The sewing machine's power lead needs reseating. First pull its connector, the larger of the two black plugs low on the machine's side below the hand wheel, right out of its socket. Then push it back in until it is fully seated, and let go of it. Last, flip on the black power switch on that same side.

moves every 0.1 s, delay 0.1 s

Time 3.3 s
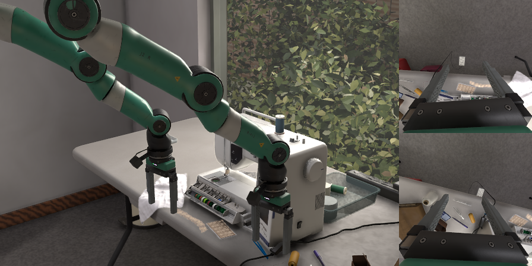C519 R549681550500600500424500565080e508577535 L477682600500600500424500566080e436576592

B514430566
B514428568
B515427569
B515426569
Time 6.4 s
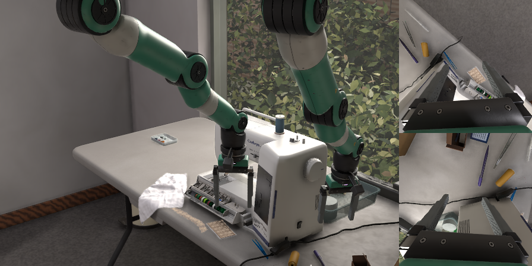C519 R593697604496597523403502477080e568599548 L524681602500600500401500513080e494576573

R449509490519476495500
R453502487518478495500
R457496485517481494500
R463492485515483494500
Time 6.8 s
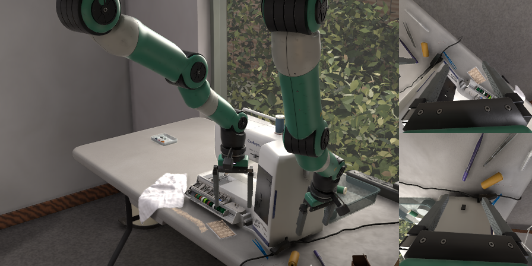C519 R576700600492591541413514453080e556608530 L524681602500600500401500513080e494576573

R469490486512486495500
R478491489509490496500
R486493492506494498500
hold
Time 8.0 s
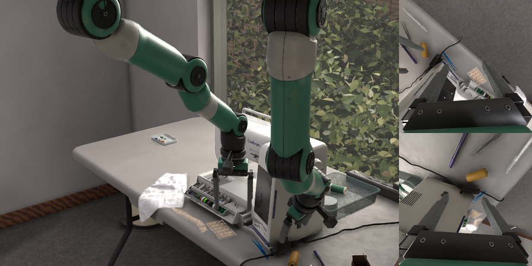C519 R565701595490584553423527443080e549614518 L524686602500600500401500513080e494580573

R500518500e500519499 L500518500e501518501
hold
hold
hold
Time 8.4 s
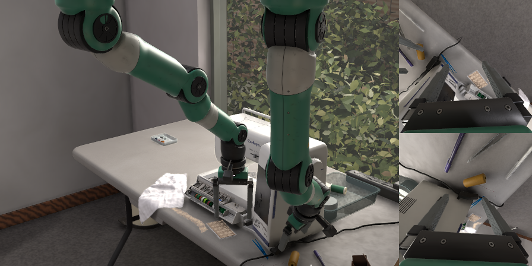C519 R565705595490584553423527443080e548618517 L524690602500600500401500513080e494584573

L500500500
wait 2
R494506506498500499500
R489513511497500498500
R485518516495500498500
R486520516495501498500
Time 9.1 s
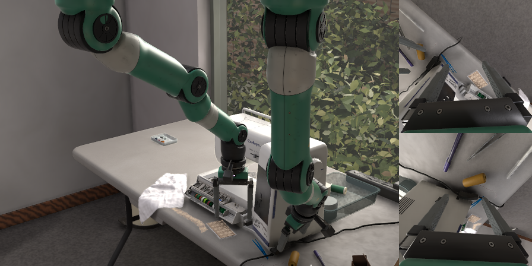C519 R563708597491585551423527442080e550618522 L524690602500600500401500513080e494584573

R489519514495501499500
R492517511496501499500
R495514508
R497510506
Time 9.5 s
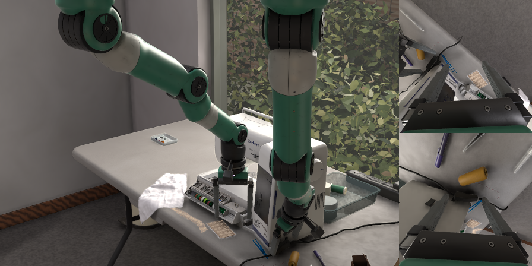C519 R559714602493588547423525442080e552616532 L524690602500600500401500513080e494584573

R498507503499500500500
R499504502
R500502501
hold
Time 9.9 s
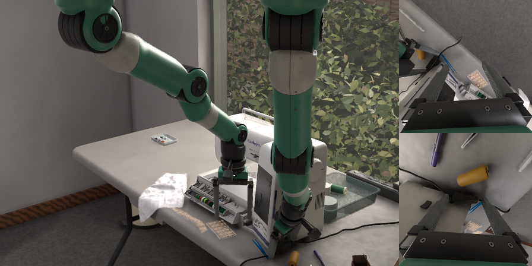C519 R559716603493588546423525442080e553615535 L524690602500600500401500513080e494584573

hold
R500500500500500500460
R500500500500500500460
R500500500500500500460
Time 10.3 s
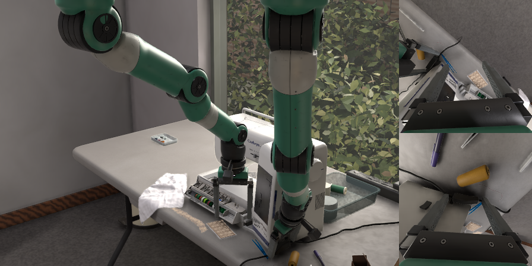C519 R559716603493589546423525441072e553615536 L524690602500600500401500513080e494584573

R500500500500500500460
R500500500500500500490
R500500500500500500490
R500500500500500500490
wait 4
R501498500
R502497501
R503495501
R504494502
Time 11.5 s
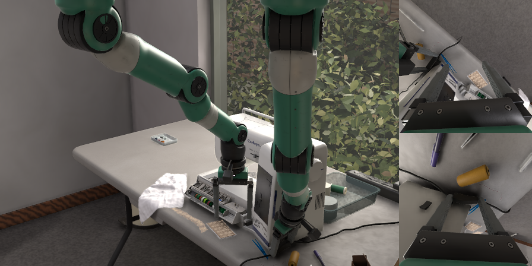C519 R559716603493589546423524441062e553616535 L523690602500600500401500513080e494584573

R505492502
R505491502
R506488501
R504489499
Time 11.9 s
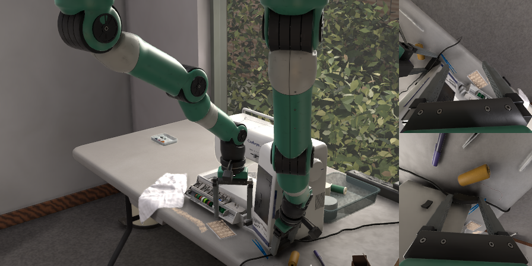C519 R560714603493589546423524441062e553616533 L524690602500600500401500513080e494584573

R502485498
R501480496
R500478496
R499478495
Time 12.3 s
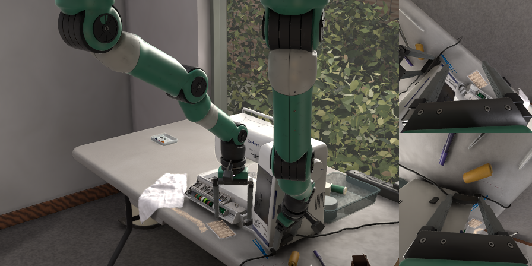C519 R561709603493589546423524442062e551617527 L524690602500600500401500513080e494584573

R499483497
R499489498
R499494499
hold
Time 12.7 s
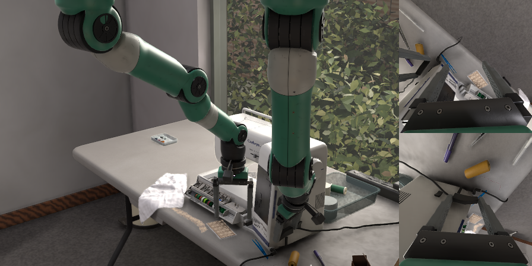C519 R561704602493589546423525442062e550618523 L524690602500600500401500513080e494584573

hold
hold
R499506502
R498513503
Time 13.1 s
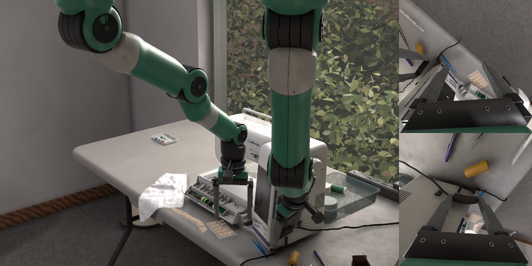C519 R560703601493589546423524442062e550618523 L524690602500600500401500513080e494584573

R497522504
R496527504
R497526503
R498522502
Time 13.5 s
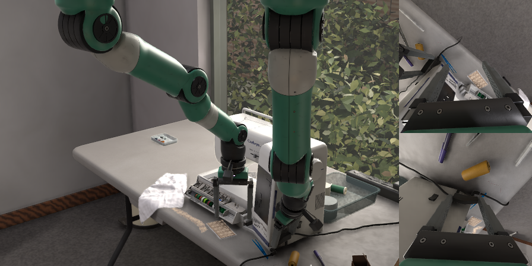C519 R559711603493588546423525441062e551617530 L524690602500600500401500513080e494584573

R499516501
R499511500
R499508500
R499506499
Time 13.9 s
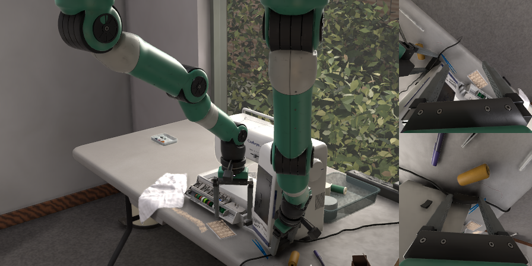C519 R559716603493589546423525442062e553616535 L524690602500600500401500513080e494584573

R499506499
R498507498
R497507499
hold
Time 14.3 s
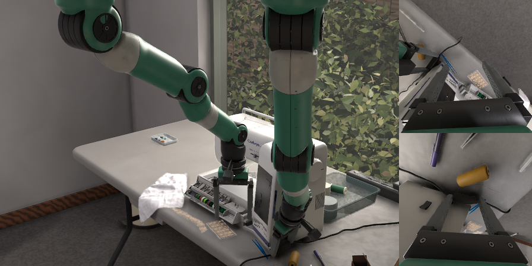C519 R559716603493588547423525442062e553615536 L524690602500600500401500513080e494584573

hold
hold
R498505499
R499502500
R500500501
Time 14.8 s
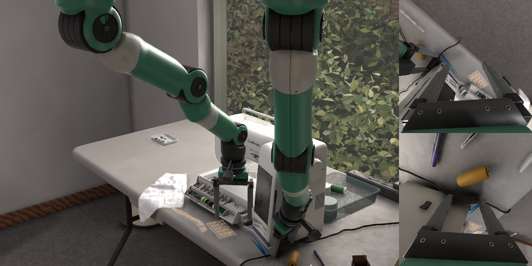C519 R559716603493588547423525442062e553616535 L524691602500600500401500513080e494584573

R501499501
R501498501
hold
hold
hold
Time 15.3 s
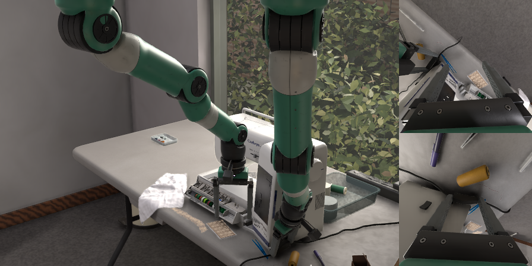C519 R559716603493588546423524442062e553616535 L524690602500600500401500513080e494584573

R501499501499500499518
R501500501
hold
hold
hold
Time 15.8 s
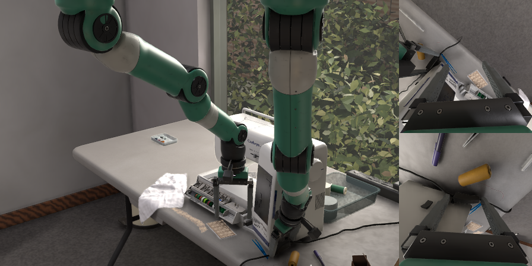C519 R559716604494589546423525442080e553615536 L524690602500600500401500513080e494584573

hold
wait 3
R503493498501500501500
R506486497502500501500
R512482496502500501500
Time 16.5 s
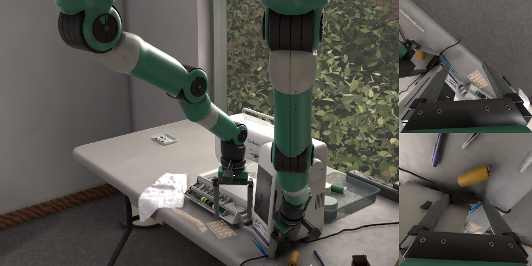C519 R560715603493589546423525441080e553616533 L524690602500600500401500513080e494584573

R516482499502499501500
R518485503503499501500
R518489507503499501500
R514493509503500501500
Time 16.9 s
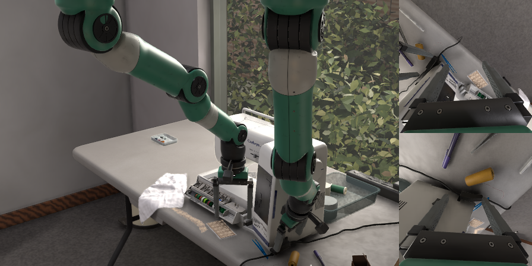C519 R564710603492587548423525441080e553617529 L524690602500600500401500513080e494584573

R510495511502500501500
R504497510
R500497509
R497497507
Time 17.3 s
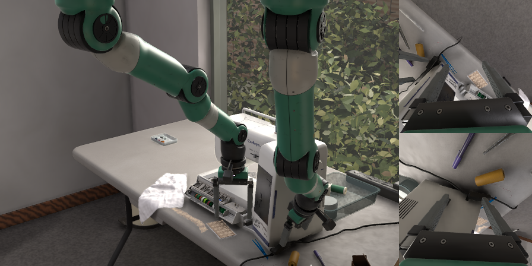C519 R568708606491586550423526442080e555616532 L524690602500600500401500513080e494584573

R496497506
R496498506
R497498506
R496497507
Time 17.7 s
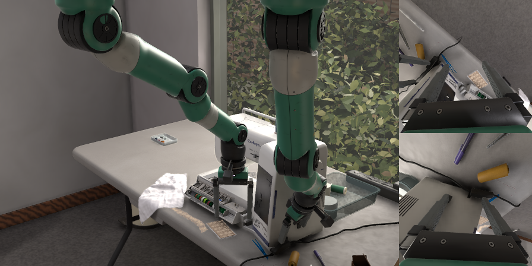C519 R567707608491586550423526442080e554616533 L524690602500600500401500513080e494584573

R496497506
R496498506
hold
hold
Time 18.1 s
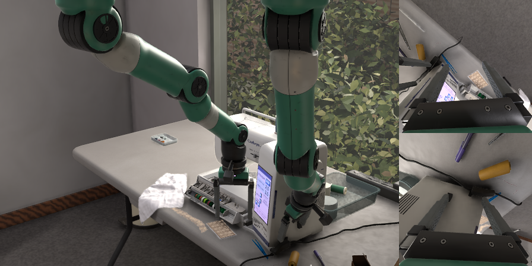C519 R566706609492586550422526443080e554616533 L524690602500600500401500513080e494584573

R500499498503498500500
R503499490505498499500
R505497480507497497500
R507493471507498496500
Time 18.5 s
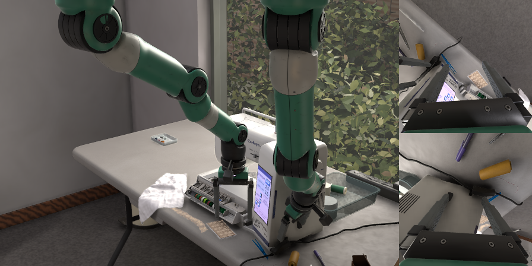C519 R567706608492585553423528443080e553617529 L523690602500600500401500513080e494584573

R505488468508498496500
R501483467508498496500
R498482469507499496500
R496482472506499497500
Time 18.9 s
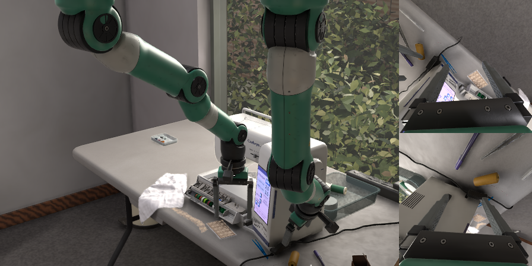C519 R568702597494580560426537444080e547618514 L524690602500600500401500513080e494584573

R496484479505499497500
R496488485
R497493492502500499500
hold
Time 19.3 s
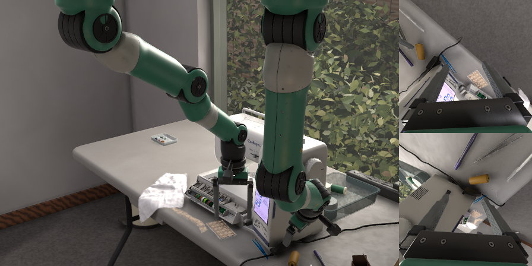C519 R567697590496577564428542445080e542617506 L524690602500600500401500513080e494584573

R500499499
hold
hold
hold
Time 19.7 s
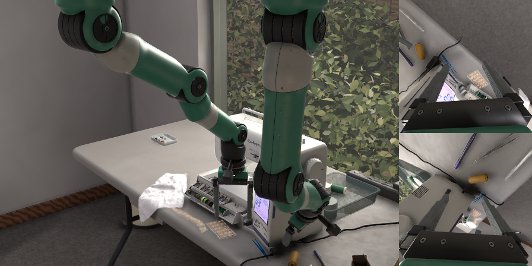C519 R567696590497577564427542446080e541617506 L524690602500600500401500513080e494584573

hold
hold
hold
hold
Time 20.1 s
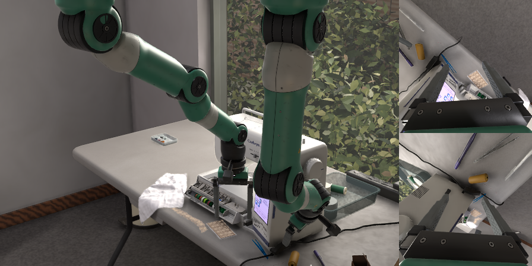C519 R567696590496577564427542446080e541617506 L524690602500600500401500513080e494584573

hold
hold
hold
hold
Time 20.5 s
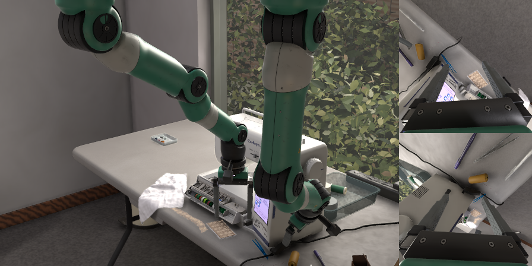C519 R567696590496577564427542446080e541617506 L524690602500600500401500513080e494584573

done
